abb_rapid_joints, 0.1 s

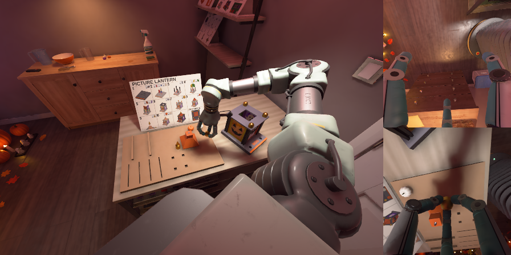R joints 105 75 -122 115 -119 85 81, 388 -415 128, 1 0 -100, -41 91 0, 19, tips 0 -17 146, 15 8 147, -16 9 146. L joints 50 96 -38 116 -124 123 -110, 308 503 277, 0 0 -100, 0 -100 0, 142, tips 0 82 147, 71 -41 147, -71 -41 147. Torso joints 412. Base. Head -40 46. Camera 85 -52 648, 53 -45 -72, -65 -76 0
T_ROB_R: MoveAbsJ [104.8,74.5,-122.0,114.9,-118.9,85.4,80.8], vmax, fine, tool0;
T_ROB_R: g_MoveTo 19.1;
T_ROB_R: Set_thumb [0.0,-17.2,146.2];
T_ROB_R: Set_index [14.6,8.3,146.5];
T_ROB_R: Set_middle [-16.3,8.8,146.4];
T_ROB_L: MoveAbsJ [50.1,95.7,-38.2,116.3,-123.9,123.0,-109.7], vmax, fine, tool0;
T_ROB_L: g_MoveTo 142.1;
T_ROB_L: Set_thumb [0.0,82.0,146.6];
T_ROB_L: Set_index [71.1,-41.0,146.5];
T_ROB_L: Set_middle [-71.1,-41.0,146.5];
Set_torso [411.5];
Set_base [0.0,0.0,0.0];
Set_head [-40.2,45.8];

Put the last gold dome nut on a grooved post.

T_ROB_R: MoveAbsJ [113.4,79.9,-124.4,107.8,-117.2,92.7,52.0], vmax, fine, tool0;
T_ROB_R: g_MoveTo 4.1;
T_ROB_R: Set_thumb [0.0,-5.8,141.0];
T_ROB_R: Set_index [-2.1,-0.7,137.6];
T_ROB_R: Set_middle [0.3,0.0,137.4];
T_ROB_L: MoveAbsJ [50.1,95.7,-38.3,116.3,-123.8,122.7,-109.5], vmax, fine, tool0;
Set_torso [412.6];
Set_base [0.0,0.1,0.0];
